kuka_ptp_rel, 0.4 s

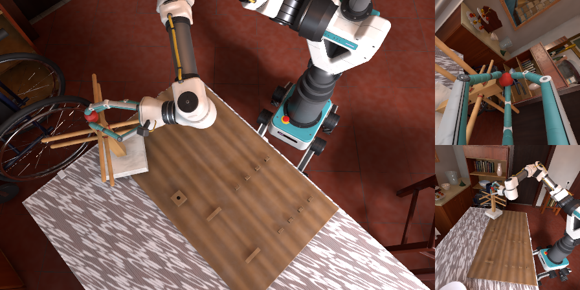R joints 147 37 -132 97 -134 100 -14, 728 -455 336, 47 -86 -18, -72 -50 49, 27, tips 0 -21 199, 14 9 199, -19 12 199. Torso joints 186. Base. Camera 875 24 1083, -31 -19 -93, -53 85 0

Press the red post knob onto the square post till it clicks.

PTP_REL {A1 -0.67, A2 0.05, A3 -0.16, A4 0.33, A5 -0.31, A6 0.08, A7 0.83}
GRIP(12.3)
SET_middle({middle_x 1.2, middle_y -0.1, middle_z -1.0})
